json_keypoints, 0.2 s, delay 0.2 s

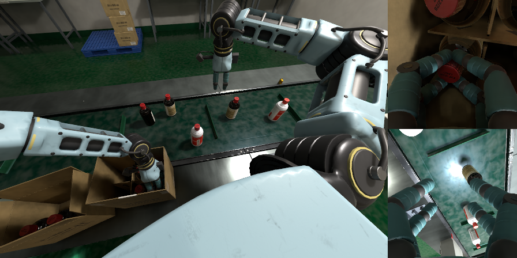R 470 -371 1141, 7 -18 -98, 78 -60 17, 44, tips 19 -30 131, 19 30 131, -19 30 131, -19 -30 131. L 280 32 923, -34 2 -94, 88 -34 -32, 0, tips 19 6 130, 19 -7 131, -19 -10 130, -19 5 130. Base. Head -30 56. Camera 115 -37 1483, 48 -28 -83, -50 -87 0
{"right": {"points": [460.6, -348.9, 1258.9, 444.7, -351.7, 1135.9, 494.4, -389.7, 1146.7], "thumb": [18.9, -30.1, 130.9], "index": [18.6, 29.7, 131.0], "middle": [-18.6, 29.9, 131.0], "ring": [-18.6, -29.9, 130.9]}, "left": {"points": [320.0, 29.3, 1035.6, 288.4, 28.5, 919.5, 270.7, 35.3, 926.0], "thumb": [19.1, 6.2, 130.1], "index": [18.6, -7.1, 130.6], "middle": [-18.6, -9.8, 130.1], "ring": [-18.6, 4.8, 130.4]}, "base": [0.0, 0.0, 0.000], "head": [-0.522, 0.976]}

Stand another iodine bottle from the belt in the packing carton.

{"right": {"points": [460.6, -349.0, 1258.9, 444.7, -351.8, 1135.9, 494.4, -389.9, 1146.7], "index": [18.6, 29.8, 130.9], "middle": [-18.6, 30.2, 130.5], "ring": [-18.6, -30.0, 130.8]}, "left": {"points": [320.4, 29.2, 1035.8, 303.3, 22.9, 914.2, 256.2, 40.8, 931.6], "thumb": [18.3, 23.6, 131.1], "index": [18.6, -26.6, 131.2], "middle": [-18.6, -26.2, 131.7], "ring": [-18.6, 24.5, 131.1]}, "base": [0.1, 0.0, 0.000], "head": [-0.521, 0.976]}
